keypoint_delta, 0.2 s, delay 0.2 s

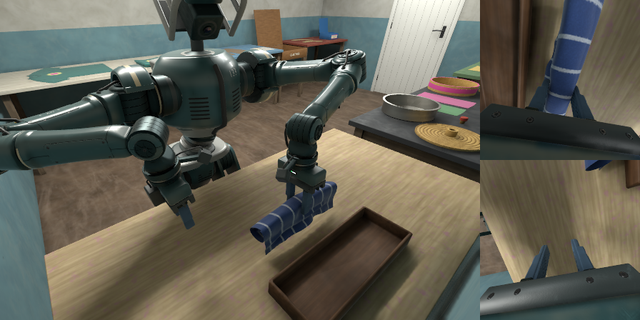R -128 403 417, 15 98 11, 60 0 -80, 41. L 145 440 496, 4 100 -4, -61 5 79, 38. Base. Camera 525, 0 52 85, 100 1 0

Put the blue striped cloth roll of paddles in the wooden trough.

R500500500 L512498482505501492500499499
